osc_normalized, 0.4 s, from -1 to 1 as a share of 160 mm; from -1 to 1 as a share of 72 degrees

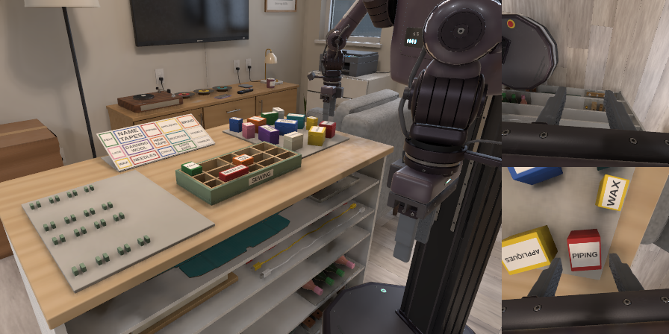R 13 -547 94, 0 0 -100, -76 -65 0, 64. L 389 298 167, 0 0 -100, 91 41 0, 51. Base. Camera 737 601 467, -30 -86 -41, -94 33 0

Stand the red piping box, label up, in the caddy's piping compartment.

[0.005, 0.000, -0.170, 0.001, 0.001, -0.006, -0.16, 0.000, 0.000, 0.000, 0.000, 0.000, 0.000, 0.08, 0.000, 0.000, 0.000]
